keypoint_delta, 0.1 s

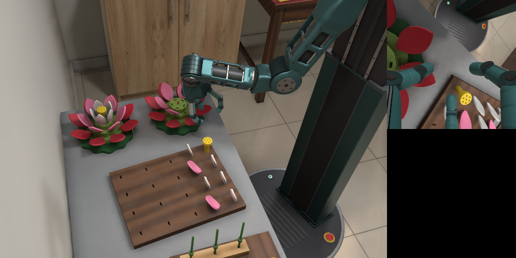R 75 939 942, 37 93 -3, 45 -20 -87, 63, tips 0 -39 153, 34 20 153, -35 20 153. Base. Camera 1057, 2 74 68, 100 -3 0

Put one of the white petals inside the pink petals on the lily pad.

R497492435486503507505502507i500500500m500500500 B500500500
